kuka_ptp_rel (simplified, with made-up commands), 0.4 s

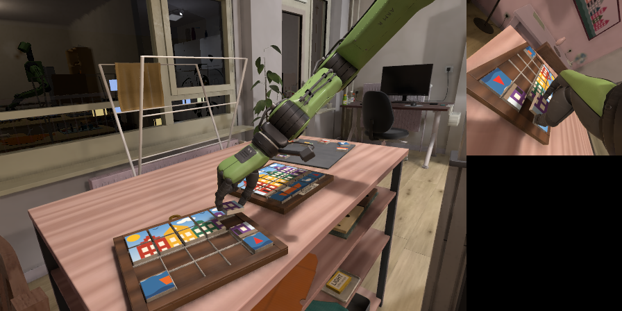R joints -18 44 95 -47 40, 392 -497 65, -1 -34 -94, 94 -32 11, 25, tips 15 19 125, 15 74 126, 6 45 63, -10 43 56. Torso joints 893. Base. Camera 789 -144 335, -73 -62 -29, -64 77 -5

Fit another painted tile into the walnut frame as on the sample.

PTP_REL {A1 0.74, A2 -1.21, A3 -1.33, A4 0.77, A5 -1.95}
GRIP(10.3)
SET_base({forward 0.0, left 0.0, turn_left -0.05})
